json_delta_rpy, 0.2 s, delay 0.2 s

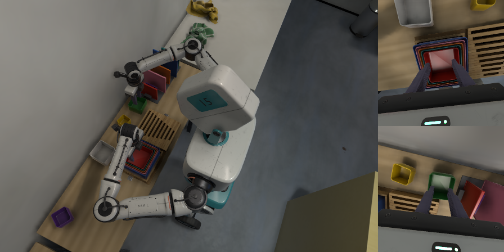R 537 -180 952, 0 0 -100, 5 -100 0, 39. L 389 109 978, 0 0 -100, -3 -100 0, 63. Base. Camera 94 427 2172, 9 -43 -90, -91 -39 10

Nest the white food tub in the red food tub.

{"left": {"position": {"x": 43.6, "y": 12.1, "z": -3.2}, "rotation": {"roll": -0.1, "pitch": -0.3, "yaw": -1.3}}}
